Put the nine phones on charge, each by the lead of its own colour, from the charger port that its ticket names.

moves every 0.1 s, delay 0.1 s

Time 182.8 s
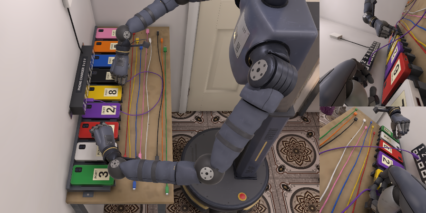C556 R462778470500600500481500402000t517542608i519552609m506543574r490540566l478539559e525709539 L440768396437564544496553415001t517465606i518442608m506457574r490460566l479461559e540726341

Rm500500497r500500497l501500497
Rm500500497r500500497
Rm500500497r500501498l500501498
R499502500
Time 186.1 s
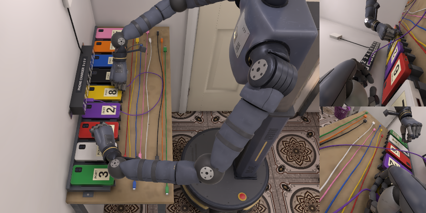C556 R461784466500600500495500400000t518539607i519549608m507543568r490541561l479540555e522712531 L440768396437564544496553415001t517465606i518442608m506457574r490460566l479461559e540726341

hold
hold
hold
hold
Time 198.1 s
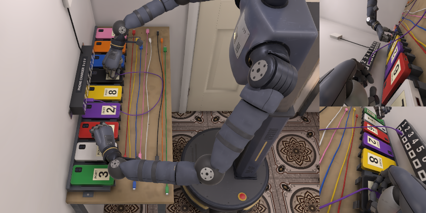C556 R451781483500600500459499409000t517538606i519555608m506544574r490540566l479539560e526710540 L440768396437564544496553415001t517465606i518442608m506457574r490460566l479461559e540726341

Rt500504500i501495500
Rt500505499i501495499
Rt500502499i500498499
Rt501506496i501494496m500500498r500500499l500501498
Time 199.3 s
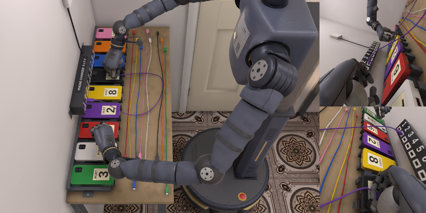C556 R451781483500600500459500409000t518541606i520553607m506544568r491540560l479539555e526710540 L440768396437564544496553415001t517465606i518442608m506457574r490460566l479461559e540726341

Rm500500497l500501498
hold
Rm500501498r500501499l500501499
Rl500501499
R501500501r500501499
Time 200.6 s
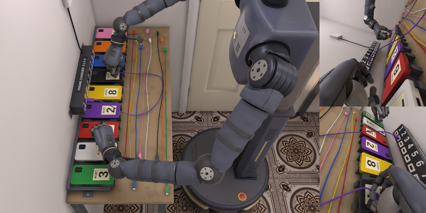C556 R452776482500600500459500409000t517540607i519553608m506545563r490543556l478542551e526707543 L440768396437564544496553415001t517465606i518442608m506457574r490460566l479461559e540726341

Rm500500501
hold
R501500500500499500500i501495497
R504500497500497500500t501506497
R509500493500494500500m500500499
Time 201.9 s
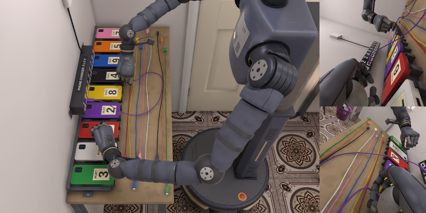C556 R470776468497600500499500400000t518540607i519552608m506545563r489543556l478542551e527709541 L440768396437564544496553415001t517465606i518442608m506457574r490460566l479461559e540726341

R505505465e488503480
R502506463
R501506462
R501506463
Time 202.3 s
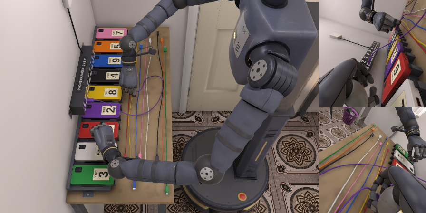C556 R472778453497600500506500400000t518540607i519552608m506545563r489543556l478542551e522711533 L440768396437564544496553415001t517465606i518442608m506457574r490460566l479461559e540726341

R501505464
R500506466
R497507474
R495507483
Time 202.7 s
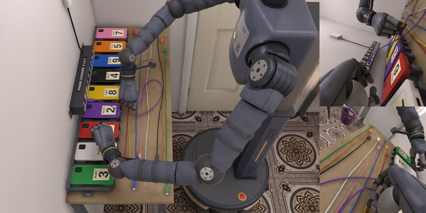C556 R473781437497600500505500400000t518540607i519552608m506545563r489543556l478542551e518714520 L440768396437564544496553415001t517465606i518442608m506457574r490460566l479461559e540726341

R495505492
R497503498
R498502500
hold
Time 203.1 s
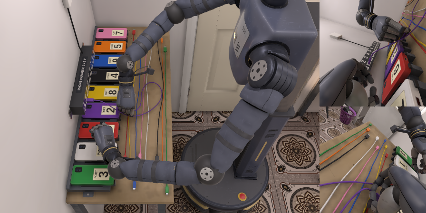C556 R471783432497600500505500400000t518540607i519552608m506545563r489543556l478542551e517715514 L440768396437564544496553415001t517465606i518442608m506457574r490460566l479461559e540726341

hold
hold
R501496504
R502493508
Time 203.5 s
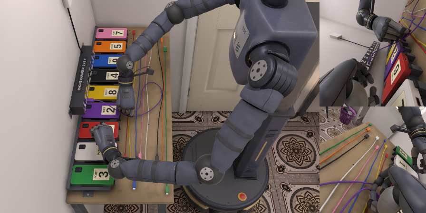C556 R470783432497600500505500400000t518540607i519552608m506545563r489543556l478542551e517715514 L440768396437564544496553415001t517465606i518442608m506457574r490460566l479461559e540726341

R501490516500502500500e500493518
R498489525500505500500
R493490532500508499500
R490492536500511499500
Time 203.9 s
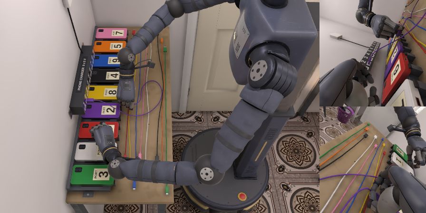C556 R470779441497600500500500400000t518540607i519552608m506545563r489543556l478542551e518713522 L440768396437564544496553416001t517465606i518442608m506457574r490460566l479461559e540726341

R488493538500512499500
R488494538500511499500
R488494538500511499500
R487494538500511499500e508491522
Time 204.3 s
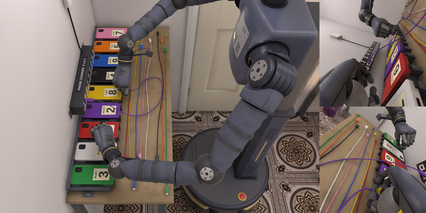C556 R465776458499600500483500401000t518540607i519552608m506545563r489543556l478542551e522711533 L440768396437564544496553415001t517465606i518442608m506457574r490460566l479461559e540726341

R487496535500510499500
R486499531500509500500
R485501527500508500500
R484502525500507500500
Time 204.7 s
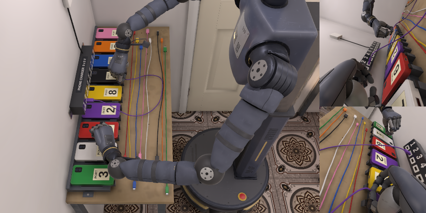C556 R459775472499600500468500405000t518540607i519552608m506545563r489543556l478542551e525708541 L440768396437564544496553415001t517465606i518442608m506457574r490460566l479461559e540726341

R486504522500506499500
R489506518500505499500
R493508511
R498510505501501501500
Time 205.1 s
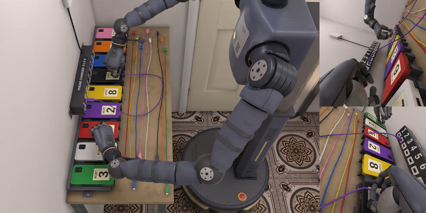C556 R453777481501600500460500408000t518540607i519552608m506545563r489543556l478542551e526708542 L440768396437564544496553415001t517465606i518442608m506457574r490460566l479461559e540726341

R500509501
R500507499500500500500
R500504499
R500502500
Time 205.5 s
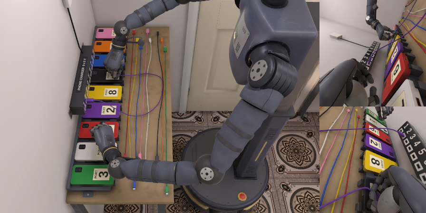C556 R453781482500600501460501408000t518540607i519552608m506545563r489543556l478542551e526710541 L440768396437564544496553415001t517465606i518442608m506457574r490460566l479461559e540726341

Rt500502498i500499498m500500502r500499502l500499501
Rt500495501i499506500m500499507r500499504l501498505
R500501500t500490500i499511500r501497507l501497506
Rt500490500i499510500m500500508r500498507l501498506
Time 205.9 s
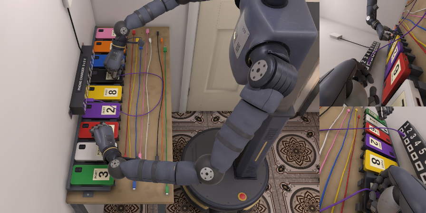C556 R453781482500600501460501408000t518538607i519556608m506544567r490542559l478540554e526710541 L440768396437564544496553415001t517465606i518442608m506457574r490460566l479461559e540726341

Rt500492500i499508500m500500505r500499505
Ri499505500r500500502
Rt500499500m500500502r500500502l500500502
Rt500501499l500500501
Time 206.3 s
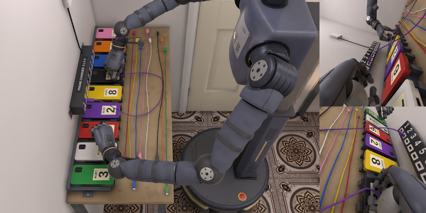C556 R453781482500600501460500408011t517529606i517566607m506543573r490540565l479539559e526710541 L440768396437564544496553415001t517465606i518442608m506457574r490460566l479461559e540726341

Rt501505498i501495499m500500499r500500499l500501499
Rt501510496i502490496m500500497r500500497l501500497
Rt501511496i502489496m500500497l501501497
Rt499496502i499503502m500500502r500500502l500500502
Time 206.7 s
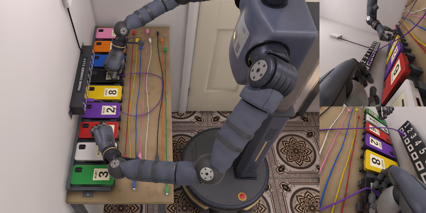C556 R453781482500600501460501408000t518536604i519559605m506543572r490540564l479539557e526710541 L440768396437564544496553415001t517465606i518442608m506457574r490460566l479461559e540726341

Rm500500502r500500502l500500502
Rm500500502r500500502
Rm500500501l500500501
hold
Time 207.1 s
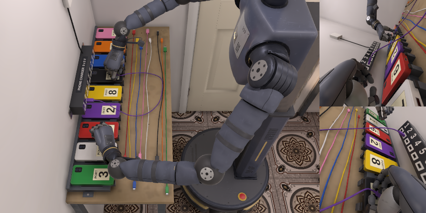C556 R453781482500600501460500408008t517531606i518563607m506543574r490540566l479539559e526710541 L440768396437564544496553415001t517465606i518442608m506457574r490460566l479461559e540726341

Ri500501501
R499499500
R497499500
R494499500
R492499501
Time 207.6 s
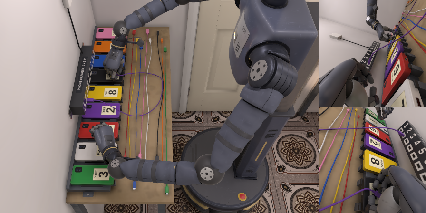C556 R452781482500600500460500408009t517530606i518564608m506543574r490540566l478539560e526710540 L440768396437564544496553415001t517465606i518442608m506457574r490460566l479461559e540726341

R492500503
R493501503
R496502502
R498503501
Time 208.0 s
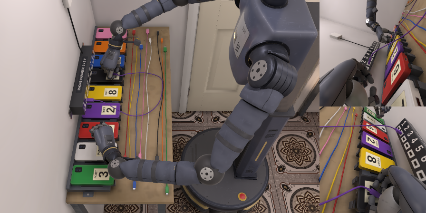C556 R449781483500600500460500408009t517530606i518564608m506543574r490540566l478539560e524710538 L440768396437564544496553415001t517465606i518442608m506457574r490460566l479461559e540726341

hold
Ri499500500
Rt500504500i500496500
Rt500505500
Ri500496501
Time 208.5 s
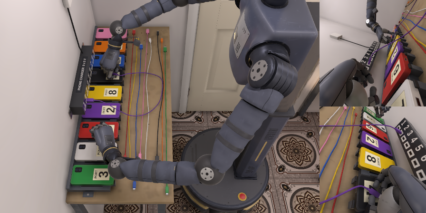C556 R448781483500600500460500408007t517531606i518563607m506543574r490540566l478539560e524710537 L440768396437564544496553415001t517465606i518442608m506457574r490460566l479461559e540726341

Ri500496501
Rt500498500i500499500
Rt501500498i501498498m500500498r500500499l501500499
Rt501502498i501497498m500500497r500500497l501500497
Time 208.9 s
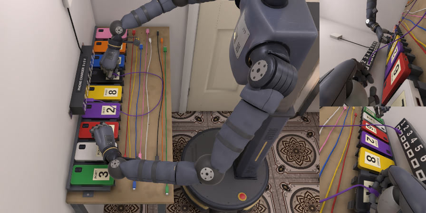C556 R448781483500600500460500408003t517534607i518559608m506543574r490540566l478539560e524710537 L440768396437564544496553415001t517465606i518442608m506457574r490460566l479461559e540726341

Rm500500497
Rt500504499i500497500m500500497r500500497l501500497
Rm500500497r500500497
Ri500497499m500500497l501500498
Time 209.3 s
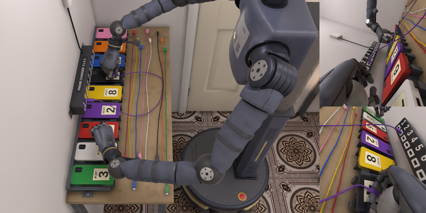C556 R448781483500600500460500408002t518534605i519559607m506543571r490540563l479539557e524710537 L440768396437564544496553415001t517465606i518442608m506457574r490460566l479461559e540726341

Rt500504499i500496499m500500497r500500497l500500498
Rm500500497l500500498
Rm500500497r500501497l500500498
Rm500500497l500501498
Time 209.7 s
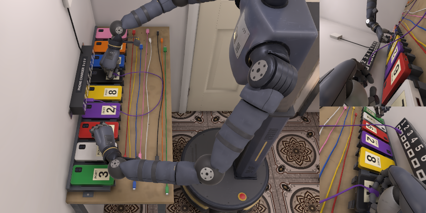C556 R448781483500600500460500408001t517534606i518558607m507544567r490540559l479539554e524710537 L440768396437564544496553415001t517465606i518442608m506457574r490460566l479461559e540726341

hold
hold
Rt502509496i502491496m500501500r499502500l500501500
Rt502517491i503485491m500501501
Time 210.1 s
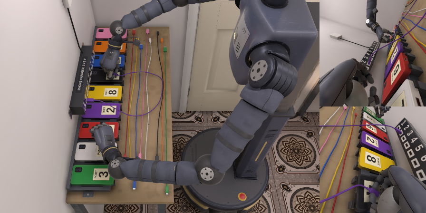C556 R448781483500600500460500408001t517535606i518558607m507544564r490541557l479540552e524710537 L440768396437564544496553415001t517465606i518442608m506457574r490460566l479461559e540726341

Rt503521487i504481487m500501500
Rr500501499l500501499
R501501500t503520488i504480487m500500499
R501499500m500500499
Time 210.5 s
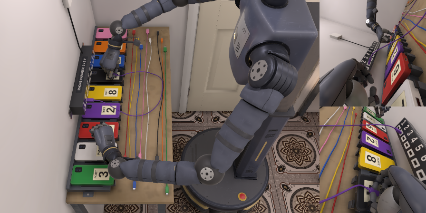C556 R448781483500600500460500408000t517537605i519557607m507545564r490543557l478542552e524710537 L440768396437564544496553415001t517465606i518442608m506457574r490460566l479461559e540726341

R501496500r500500499
R500494500
R501492499
R502489499t504521484i504482487e499492506
